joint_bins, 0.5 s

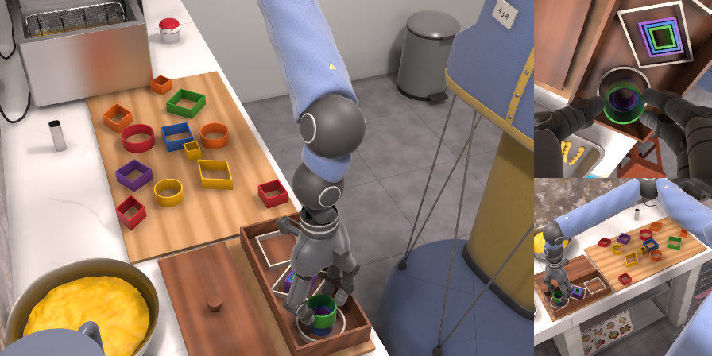R joints 103 1 -109 86 -66 15 -21, 745 218 81, -3 10 -99, -95 -30 0, 46, tips 0 -35 176, 15 33 178, -15 33 178. Torso joints 641. Base. Camera 1139 752 958, -35 -66 -67, -88 47 0

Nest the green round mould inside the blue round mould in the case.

127 113 120 113 117 133 125 53 128 128 128 128 128 128 128 128 128 128 128 128 128
